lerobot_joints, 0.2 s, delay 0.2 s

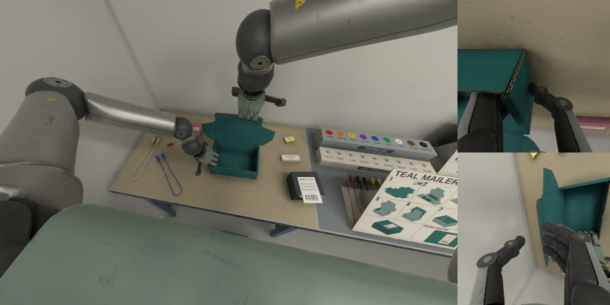R joints 127 5 -113 107 -66 -2 13, 569 24 336, 53 1 -85, -85 6 -53, 29, tips 0 -24 145, 23 22 147, 0 23 147, -23 23 147. L joints 87 44 -122 113 -45 -28 57, 499 188 32, 31 -10 -95, 8 99 -8, 5, tips 0 -1 143, 23 -26 146, 0 -24 146, -23 -22 146. Torso joints 808. Base. Head 11 56. Camera 125 15 702, 55 11 -83, 19 -98 0
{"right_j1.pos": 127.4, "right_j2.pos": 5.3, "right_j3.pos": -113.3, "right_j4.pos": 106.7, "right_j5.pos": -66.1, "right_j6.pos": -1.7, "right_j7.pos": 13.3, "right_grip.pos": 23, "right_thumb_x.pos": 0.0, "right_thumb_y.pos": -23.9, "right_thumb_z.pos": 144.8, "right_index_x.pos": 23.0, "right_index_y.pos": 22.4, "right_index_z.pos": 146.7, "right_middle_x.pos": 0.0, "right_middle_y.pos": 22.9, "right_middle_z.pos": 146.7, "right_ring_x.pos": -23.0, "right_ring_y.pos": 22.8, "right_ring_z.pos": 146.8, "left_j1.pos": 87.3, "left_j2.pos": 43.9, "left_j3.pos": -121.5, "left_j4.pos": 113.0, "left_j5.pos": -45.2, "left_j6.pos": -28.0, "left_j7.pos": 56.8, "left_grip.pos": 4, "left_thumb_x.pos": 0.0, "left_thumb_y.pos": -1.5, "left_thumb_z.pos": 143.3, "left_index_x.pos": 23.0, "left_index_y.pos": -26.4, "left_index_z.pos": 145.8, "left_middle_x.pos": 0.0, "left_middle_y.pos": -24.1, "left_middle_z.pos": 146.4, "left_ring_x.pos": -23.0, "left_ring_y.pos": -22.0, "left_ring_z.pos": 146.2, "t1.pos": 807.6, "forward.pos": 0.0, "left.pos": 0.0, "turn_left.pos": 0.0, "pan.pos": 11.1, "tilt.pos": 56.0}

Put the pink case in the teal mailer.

{"right_j1.pos": 126.7, "right_j2.pos": 16.7, "right_j3.pos": -112.9, "right_j4.pos": 113.9, "right_j5.pos": -67.6, "right_j6.pos": 4.4, "right_j7.pos": 15.1, "right_grip.pos": 50, "right_thumb_x.pos": 0.0, "right_thumb_y.pos": -42.8, "right_thumb_z.pos": 144.9, "right_index_x.pos": 23.0, "right_index_y.pos": 40.9, "right_index_z.pos": 146.7, "right_middle_x.pos": 0.0, "right_middle_y.pos": 41.0, "right_middle_z.pos": 146.8, "right_ring_x.pos": -23.0, "right_ring_y.pos": 40.9, "right_ring_z.pos": 146.8, "left_j1.pos": 91.4, "left_j2.pos": 43.4, "left_j3.pos": -120.6, "left_j4.pos": 115.1, "left_j5.pos": -50.6, "left_j6.pos": -24.6, "left_j7.pos": 62.8, "left_grip.pos": 7, "left_thumb_x.pos": 0.0, "left_thumb_y.pos": 0.2, "left_thumb_z.pos": 142.7, "left_index_x.pos": 23.0, "left_index_y.pos": -28.5, "left_index_z.pos": 145.9, "left_middle_x.pos": 0.0, "left_middle_y.pos": -25.7, "left_middle_z.pos": 145.5, "left_ring_x.pos": -23.0, "left_ring_y.pos": -23.6, "left_ring_z.pos": 145.3, "t1.pos": 806.6, "forward.pos": 0.0, "left.pos": 0.0, "turn_left.pos": 0.0, "pan.pos": 11.1, "tilt.pos": 56.0}
